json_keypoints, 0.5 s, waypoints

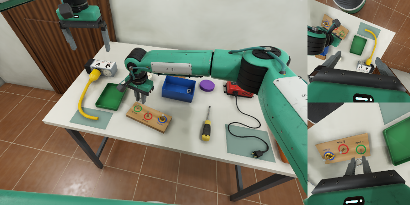R 596 100 77, 0 0 -100, 43 90 0, 21. L 608 260 326, 0 0 -100, 0 100 0, 110. Camera 134 8 612, 64 5 -77, 7 -100 0
{"right": {"points": [595.4, 100.1, 197.0, 586.9, 81.5, 76.9, 604.7, 118.8, 77.0]}, "left": {"points": [608.7, 260.6, 445.9, 608.4, 325.4, 325.8, 608.5, 195.4, 326.0]}}

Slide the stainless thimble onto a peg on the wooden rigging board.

{"right": {"points": [581.3, 118.3, 196.1, 572.9, 100.3, 76.0, 590.3, 137.0, 76.2]}, "left": {"points": [608.5, 260.1, 445.5, 608.4, 325.1, 325.5, 608.4, 195.1, 325.5]}}
